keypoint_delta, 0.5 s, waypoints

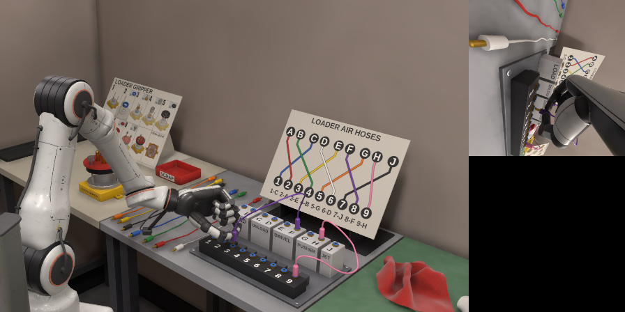R 24 804 1452, 78 40 -49, 54 0 84, 0, tips 25 52 154, 26 79 156, 9 62 93, -14 58 83, -30 58 75. Base. Camera 890, 1 36 93, 100 -2 0

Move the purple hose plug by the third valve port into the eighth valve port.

R524421478500500499500500499t502514493i503486492m500503495r500502495l500501496 B500500500
